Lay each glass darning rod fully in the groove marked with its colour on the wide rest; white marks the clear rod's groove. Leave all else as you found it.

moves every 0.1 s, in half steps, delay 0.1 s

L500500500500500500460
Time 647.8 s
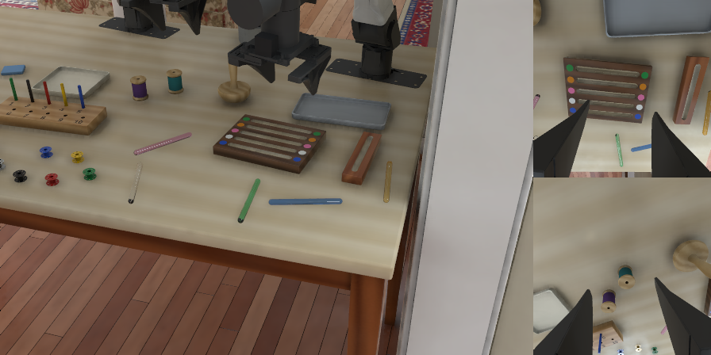C534 R456620555502599490591494459075 L507618494499600503588502453075

L510504491499498498460
L523510479498494494460
L542518463497488490480
L560526448494482487500
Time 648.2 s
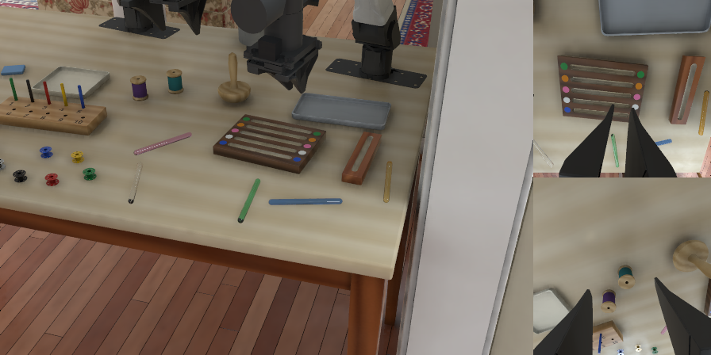C534 R456620555502599490591494459075 L510620492501600502589500455018

L571534436494480485500
L579536428493478481500
L583538427491476482500
L585538424491476482500
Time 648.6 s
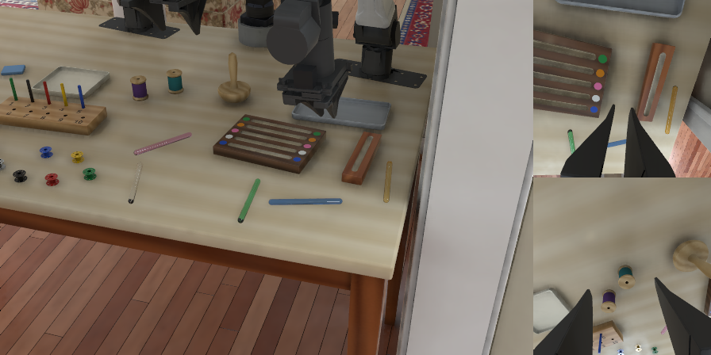C534 R456620555502599490591494459075 L523626480511599499594489468018

L577538428491478484500
L569536435492480486500
L556532449492484488500
L540530466495488491500
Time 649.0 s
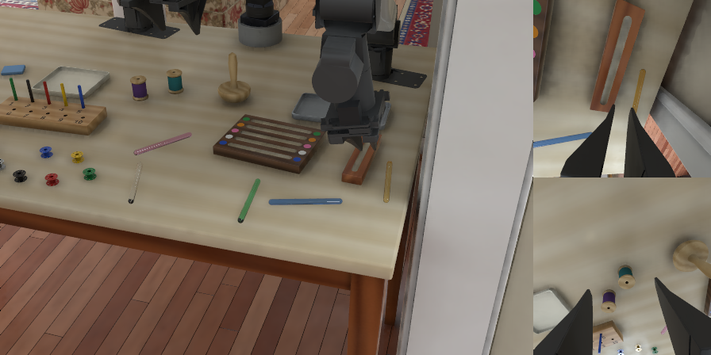C534 R456620555502599490591494459075 L537633467521598495596479482018

L524522481
hold
hold
hold
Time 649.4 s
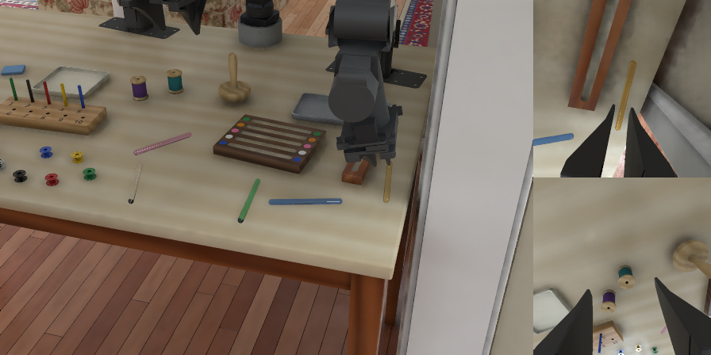C534 R456620555502599490591494459075 L540637464524597495596476486018

L505516496498500499500
L511528495
L513534496
L512532497
L510528497
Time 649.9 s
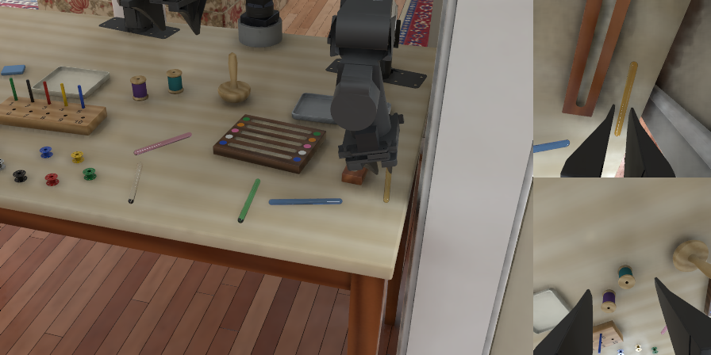C534 R456620555502599490591494459075 L541641463524597494596475486018

L508520498
L504512499
hold
hold
L502506499500500500490
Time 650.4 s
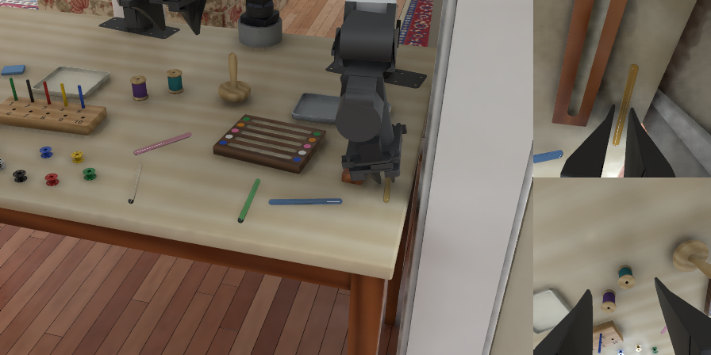C534 R456620555502599490591494459075 L542644463524597494596475486018

hold
hold
L504504499499500498497
hold
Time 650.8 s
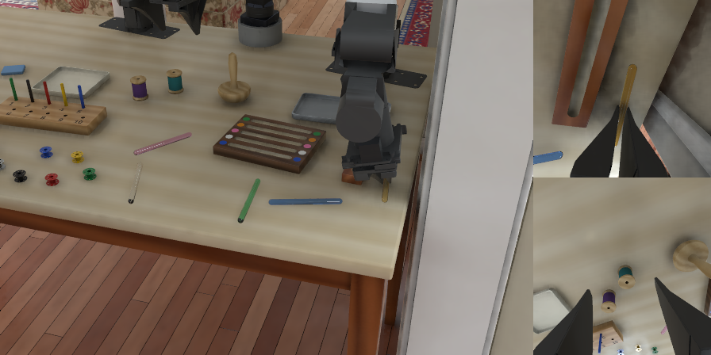C534 R456620555502599490591494459075 L542644463524597494596475486008

hold
L498496501500498500500
L491478505500496500500
L477458515497486503500
L456444527494472508500
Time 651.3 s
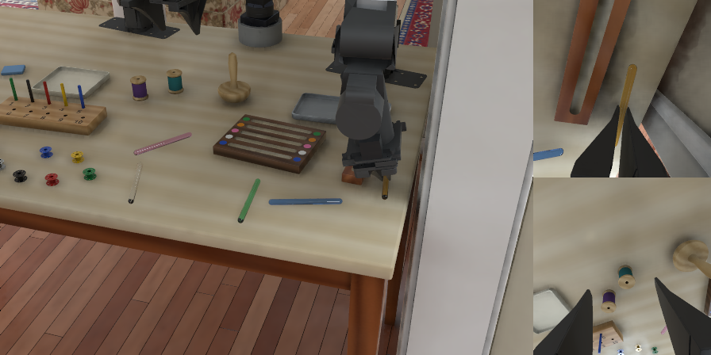C534 R456620555502599490591494459075 L542642464524597495596476488008

L435444543491456511500
L426454554488442516500
L423466559488436518500
L424480561488434518500
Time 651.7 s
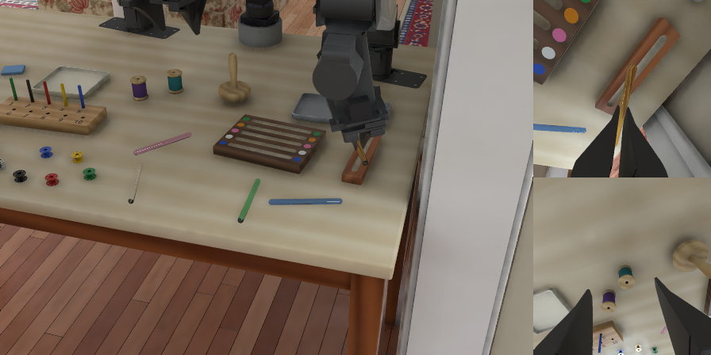C534 R456620555502599490591494459075 L530633472519598496596482519008

L425492559490432517500
L427498558492432517500
L428504556492432517500
L430508555494432516500
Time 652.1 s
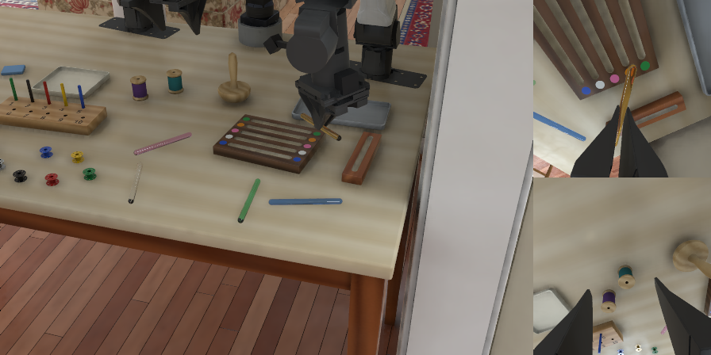C534 R456620555502599490591494459075 L516631483512599499579491560008

L434514554496434516500
L439516550498440515500
L451518541497452513500
L464520529498464509500
